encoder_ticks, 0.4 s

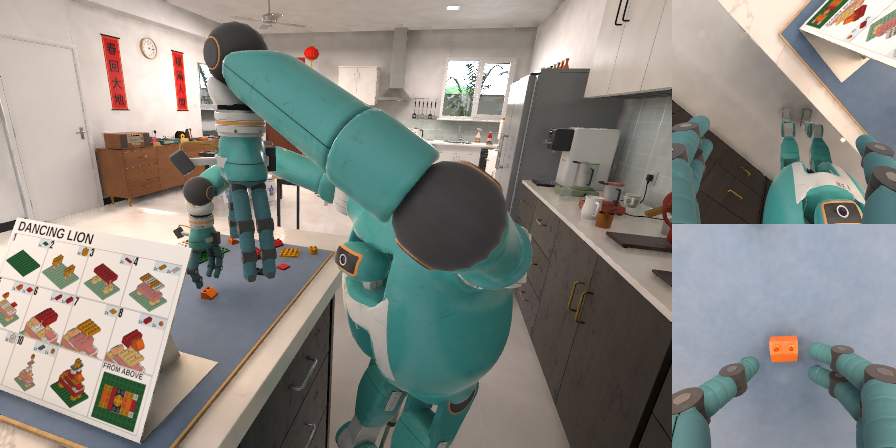R joints 97 82 -87 110 -80 79 -3, 432 -304 67, 0 -2 -100, -63 -78 1, 44, tips 0 -31 146, 12 30 146, -12 29 146. L joints 115 58 -58 92 -65 115 -22, 415 147 322, 0 0 -100, 0 -100 0, 126, tips 0 75 145, 12 -74 147, -12 -74 147. Torso joints 477. Base. Camera 506 598 502, -43 -85 -31, -90 44 4
3154,2981,1055,3305,1139,2949,2008,44,0,-31,146,12,30,146,-12,29,146,3351,2708,1388,3093,1307,3357,1798,126,0,75,145,12,-74,147,-12,-74,147,477,0,0,2048

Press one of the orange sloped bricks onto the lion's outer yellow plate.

3144,2978,1052,3304,1131,2939,2013,44,0,-32,145,12,29,146,-12,30,146,3351,2708,1388,3093,1307,3357,1798,126,0,75,145,12,-74,147,-12,-74,147,477,0,0,2048
